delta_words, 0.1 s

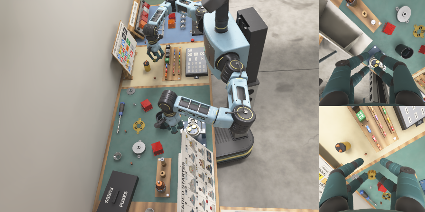R -201 1137 1232, -1 100 1, 80 2 -60, 34, tips 19 -25 131, 19 25 131, -19 15 130, -19 -16 130. L -97 1044 632, 0 100 1, -62 0 78, 9, tips 19 12 131, 19 -13 131, -19 -13 131, -19 13 131. Base. Camera 2124, -13 80 59, 99 16 0

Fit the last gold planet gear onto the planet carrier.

R right 32 up 9 near 70 tipnear 1 ccw 18 close 1i500500500m500477489r500523489 L right 0 open 1t500500500i500500500m500500500r500500500 B500500500
